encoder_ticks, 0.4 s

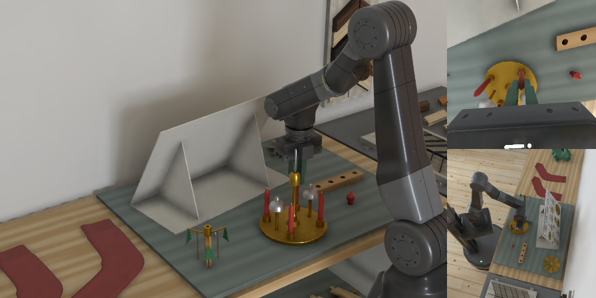R joints 24 27 97 0 56 13, 421 -232 932, 0 0 -100, -60 -80 0, 12. Torso joints 411. Camera -128 1289 1806, 40 -80 -44, -90 -44 -1
2321,2356,3146,2049,2689,2194,12,411

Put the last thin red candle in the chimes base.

2321,2363,3152,2049,2675,2195,0,411
